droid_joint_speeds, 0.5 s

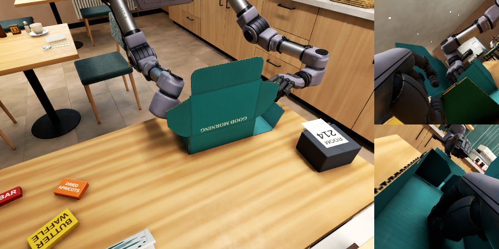R joints 30 -10 72 46 -91 -78, 556 -20 15, 5 31 -95, 4 95 32, 0, tips 15 49 121, 21 54 126, 5 45 122, -12 43 56, -28 40 51. L joints 31 23 56 110 -94 -96, 552 219 74, 18 -78 -60, -3 61 -79, 5, tips 17 -35 104, 23 -67 109, 5 -43 74, -11 -40 66, -27 -38 60. Torso joints 438. Base. Camera 1101 -300 567, -71 25 -66, 36 93 -4

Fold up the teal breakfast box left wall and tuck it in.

[0.00, 0.00, 0.00, 0.00, 0.00, 0.00, 1.00, 0.000, 0.000, 0.000, 0.000, 0.000, 0.000, 0.000, 0.000, 0.000, 0.000, 0.000, 0.000, 0.000, 0.000, 0.000, -0.21, -0.15, 0.82, -0.36, 0.18, 0.53, 0.83, -0.001, 0.012, 0.004, 0.000, 0.000, 0.000, 0.000, 0.000, 0.000, 0.000, 0.000, 0.000, 0.000, 0.000, 0.000, 0.000, 0.000, 0.000, 0.000]
